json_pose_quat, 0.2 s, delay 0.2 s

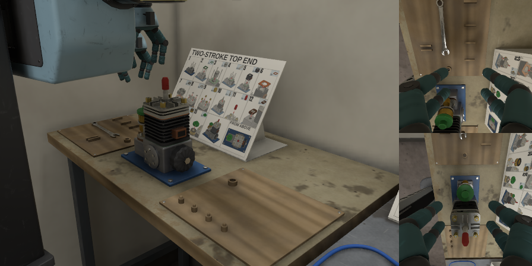R 389 139 269, 0 -1 -100, 98 -21 1, 69, tips 18 -43 131, 19 43 131, -19 43 131, -19 -43 131. L 493 297 193, 0 0 -100, 98 -22 0, 51, tips 19 34 131, 19 -34 131, -19 -33 131, -19 34 131. Base. Camera -278 -561 412, 74 57 -34, 61 -79 0
{"right": {"position": [0.389, 0.139, 0.269], "rotation": [0.006, 0.777, 0.630, -0.002], "gripper": 0.069, "thumb": [0.018, -0.043, 0.131], "index": [0.019, 0.043, 0.131], "middle": [-0.019, 0.043, 0.131], "ring": [-0.019, -0.043, 0.131]}, "left": {"position": [0.493, 0.297, 0.193], "rotation": [0.001, -0.781, -0.624, 0.001], "gripper": 0.051, "thumb": [0.019, 0.034, 0.131], "index": [0.019, -0.034, 0.131], "middle": [-0.019, -0.033, 0.131], "ring": [-0.019, 0.034, 0.131]}, "base": [0.000, 0.000, 0.000]}

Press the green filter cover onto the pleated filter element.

{"done": true}
